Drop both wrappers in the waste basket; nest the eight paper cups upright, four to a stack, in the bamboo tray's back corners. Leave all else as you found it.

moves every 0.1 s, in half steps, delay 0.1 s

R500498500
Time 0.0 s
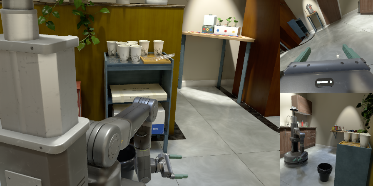C520 R567712545597514520515532406110e510616512

R491480497504502499500
R479454495508504501500
R469428493512506502500
R462408492516506502500
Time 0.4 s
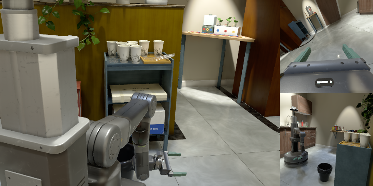C520 R564706545597514519513535407110e508611513

R456396490518508501500
R454394489518508501500
R454396489520508501500
R454398489520510501500
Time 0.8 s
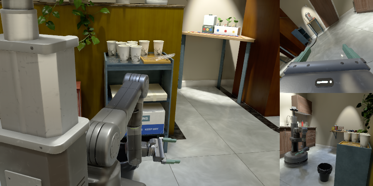C520 R554684543598513516508548412110e500590516

R454398489518510501500
R454398487519508503500
R453398485519508505500
R451398483519508505500
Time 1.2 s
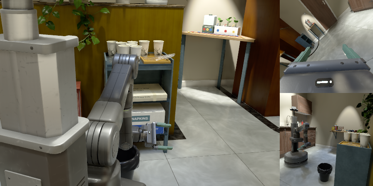C520 R544662540598513512502560420110e489569514

R451400483519508505500
R451402481519508507500
R450404479520508509500
R448404479520506509500
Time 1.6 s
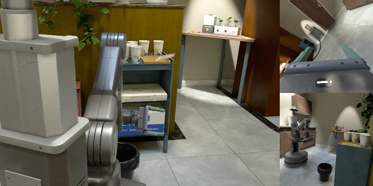C520 R532638536598518508493572431110e475542504

R448404479520506509500
R448404478520506511500
R448406476518506511500
R447406474518506513500
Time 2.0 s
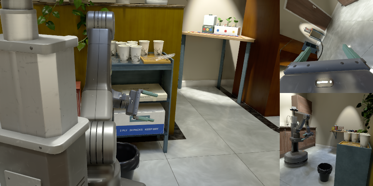C520 R520618532597525508484580442110e466522488

R447408474520506515500
R447408472521504517500
R445410470519504517500
R445410468519504519500
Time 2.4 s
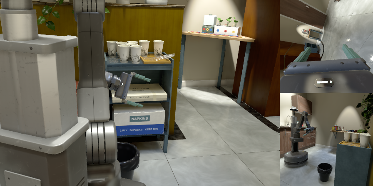C520 R509598526593535509472585455110e461506466

R445412468521504519500
R444412466521502521500
R442414466520502525500
R442416464518500528500
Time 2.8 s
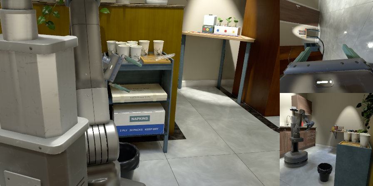C520 R496580519586549514457585469110e463495441

R442418462519500530500
R441420458519498532500
R443424460519498532500
R445428460517496534500
